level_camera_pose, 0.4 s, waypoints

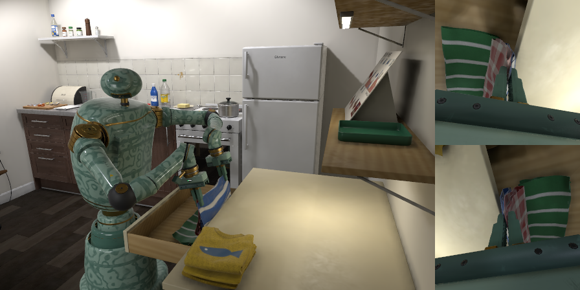R -82 560 1138, 24 97 -9, -90 26 34, 5. L 21 559 1394, 25 96 -9, 90 -27 -34, 5. Base. Camera 1392, -1 27 96, 100 2 0
R480640534524597491410526534005 L505640599525596491590473466005 B500500500

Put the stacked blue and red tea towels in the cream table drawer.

R462664541549586482420552530000 L487664605548586482580448469000
